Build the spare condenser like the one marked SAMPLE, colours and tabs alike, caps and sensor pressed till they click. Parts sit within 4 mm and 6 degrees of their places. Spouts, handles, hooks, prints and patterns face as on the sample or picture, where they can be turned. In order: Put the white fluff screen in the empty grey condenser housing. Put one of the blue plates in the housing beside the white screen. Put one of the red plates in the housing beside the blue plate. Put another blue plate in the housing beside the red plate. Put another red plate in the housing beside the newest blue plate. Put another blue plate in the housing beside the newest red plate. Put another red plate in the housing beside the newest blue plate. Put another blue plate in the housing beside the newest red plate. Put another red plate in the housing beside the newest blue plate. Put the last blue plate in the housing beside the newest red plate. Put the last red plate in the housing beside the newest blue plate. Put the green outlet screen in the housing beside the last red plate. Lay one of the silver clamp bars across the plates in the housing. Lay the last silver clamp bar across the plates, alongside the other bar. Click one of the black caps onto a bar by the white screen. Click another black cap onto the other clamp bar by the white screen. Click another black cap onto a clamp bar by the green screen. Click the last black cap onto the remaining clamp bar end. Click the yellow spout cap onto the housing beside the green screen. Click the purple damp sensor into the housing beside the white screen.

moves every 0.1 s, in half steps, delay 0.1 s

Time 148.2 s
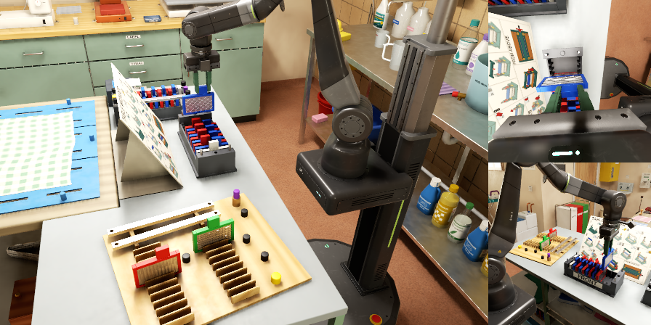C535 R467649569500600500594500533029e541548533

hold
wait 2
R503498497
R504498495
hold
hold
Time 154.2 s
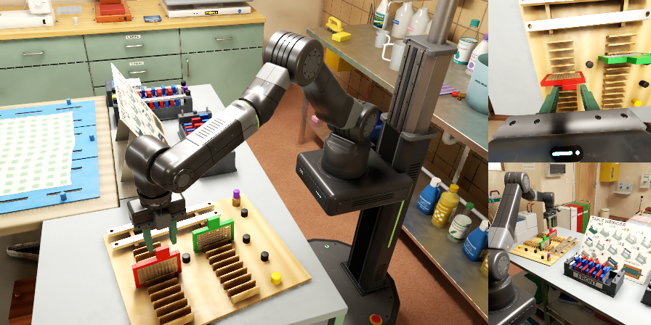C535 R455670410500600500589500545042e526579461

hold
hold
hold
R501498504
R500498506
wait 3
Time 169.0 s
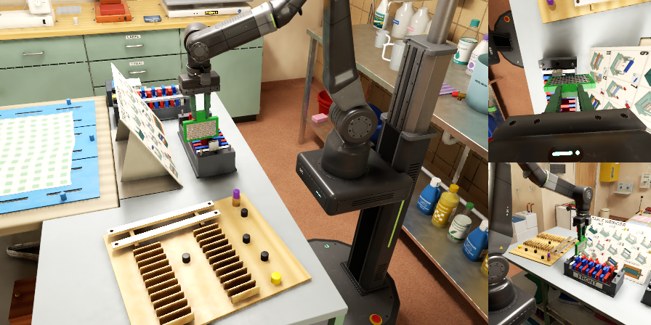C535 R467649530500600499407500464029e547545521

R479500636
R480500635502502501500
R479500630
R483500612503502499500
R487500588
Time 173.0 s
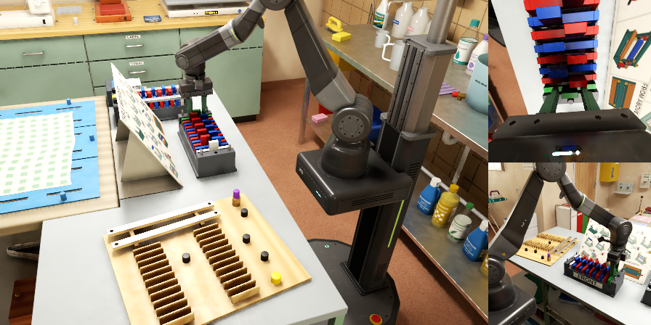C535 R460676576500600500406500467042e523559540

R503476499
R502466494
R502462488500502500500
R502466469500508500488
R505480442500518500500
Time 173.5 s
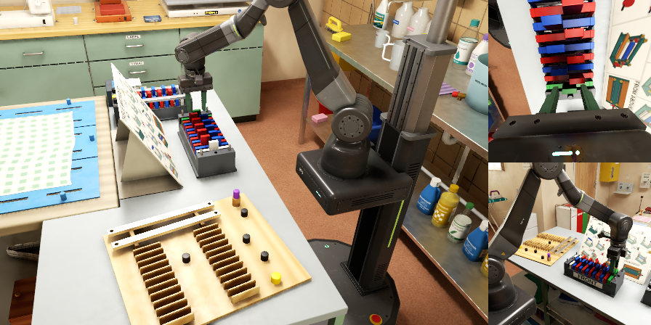C535 R460669575500600500405500468042e527556537

R506494413500526500500
R506498388500536500500
R507498374500546500500
R507498367500554500500
R507500367498556499500
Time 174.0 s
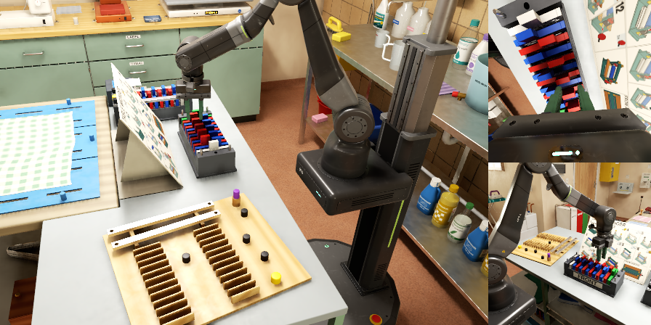C535 R461668547500600501400500500030e531552524

R508498365497558501500
R508498365499558502500
R508498365500558500500
R507498367498558499500
R505498367497558501500
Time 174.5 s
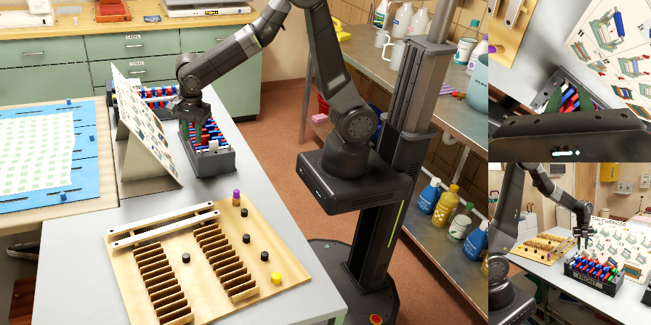C535 R462668511500600501414500551030e535551509

R505502367497556501500
R507508367498552499500
R506522375498546499500
R506544390497538501500
R504560413497528501500
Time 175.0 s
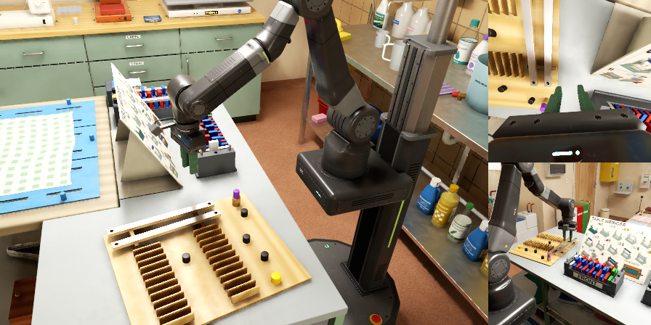C535 R464673474500600501450499586030e533555493

R503564440498518499500
R501554466498510499500
R502534488
R503516499
hold
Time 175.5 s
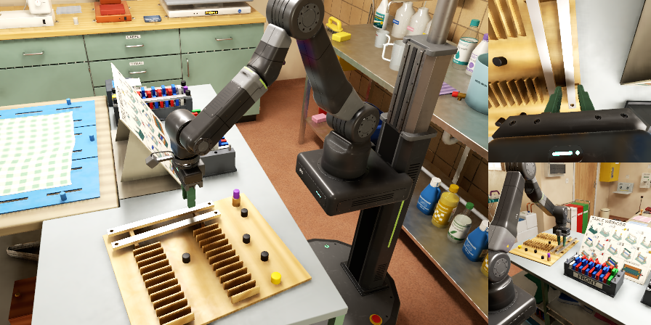C535 R464685465500600500458500591030e527562486

hold
R499498502
hold
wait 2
R501498504
hold
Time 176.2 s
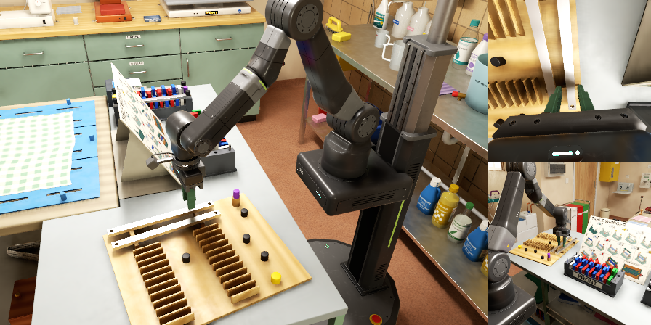C535 R464685465500600500457500590030e527562486

hold
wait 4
R491498497
R476498490
R453500478
R434502469
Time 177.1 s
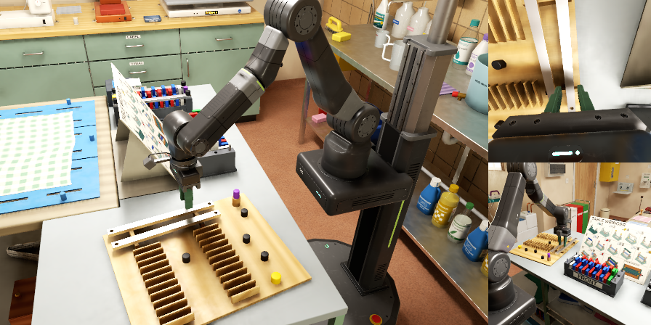C535 R458685463500600500457500590030e524564484

R429508467
R436514470
R458524481
R480532491
R496526499499502502500
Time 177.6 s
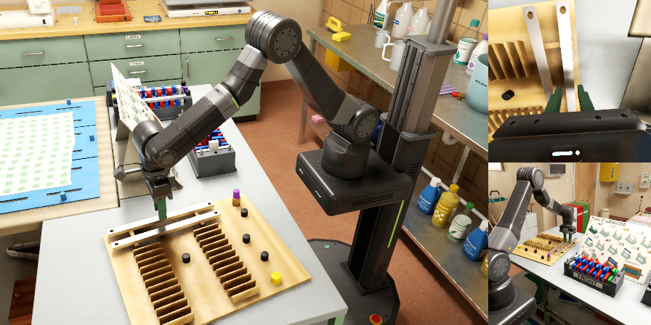C535 R445689456501600500457500590030e514575479

R502514501
R502504501
hold
hold
R501498503500500500470
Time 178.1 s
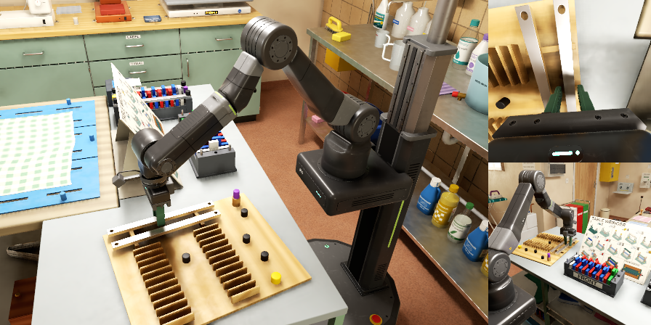C535 R444693456500600500458500591030e513576479

hold
hold
hold
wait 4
R502484501
R503464503500498500500
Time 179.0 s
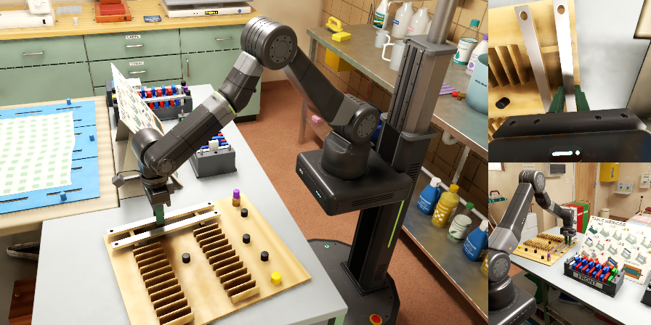C535 R444691456500600500458500591019e514576479

R504430514500494500500
R506402532500488500500
R510386563500474500500
R515390592500460500500
R520406616500448500500
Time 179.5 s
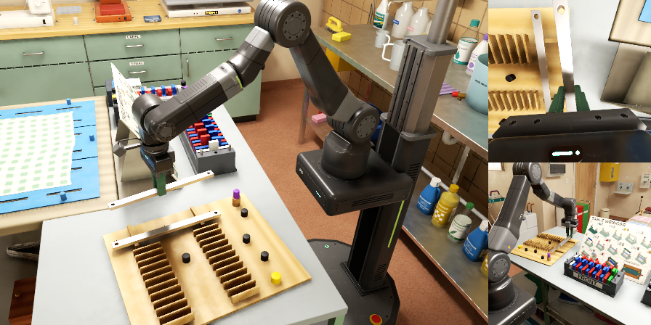C535 R446667468500600500442500581019e524562490

R523426630500438500500
R523454637502432501500
R523476639502432501500
R523492637503432499500
R525498637503430499500
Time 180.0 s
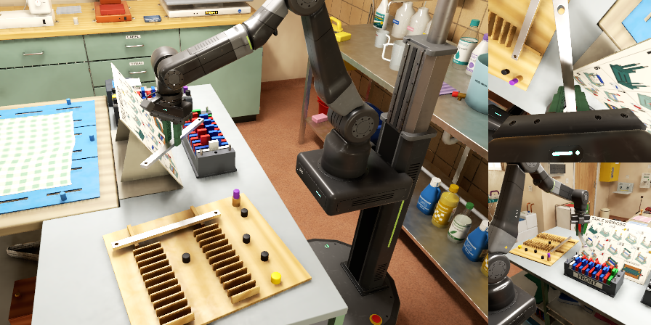C535 R452656504500600499406500533019e533552508

R525504637502432501500
R524508635502434501500
R521520623502442501500
R518536608500452500500
R513544578500468500500
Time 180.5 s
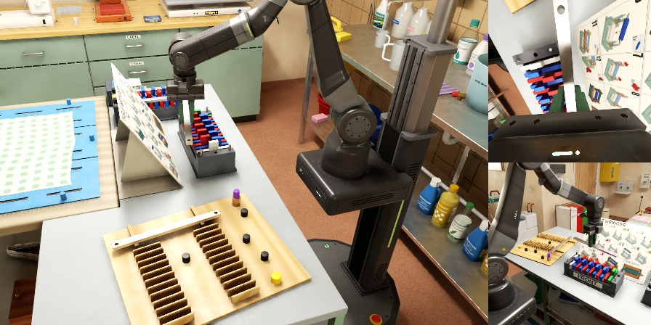C535 R458661538500600499403500477019e533551522

R509542549502480501500
R505530523
R504516506502496501500
hold
R503498499500500500500
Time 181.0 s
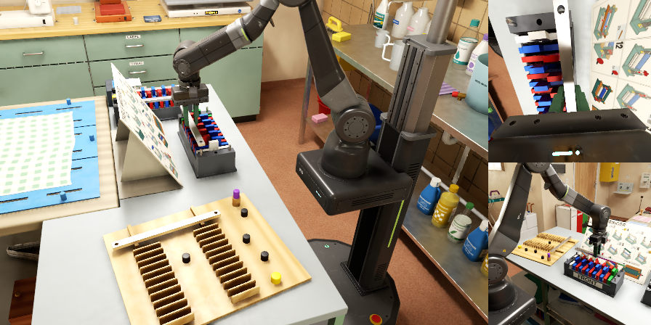C535 R459668544500600500405500467019e530553524

hold
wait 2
R503498499
R503498497
hold
hold
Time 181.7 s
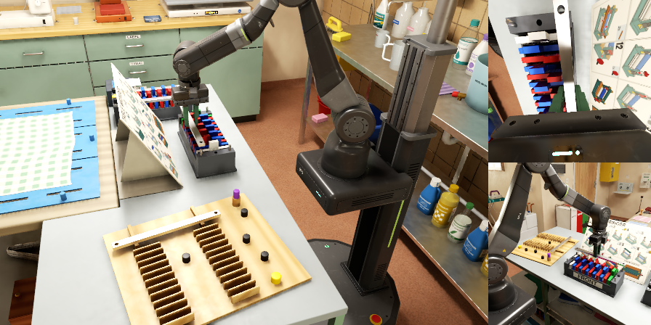C535 R459668544500600500405500468019e530553524

R503498499
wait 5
R503504499
R503512499502500501500
R503520499
R503520499
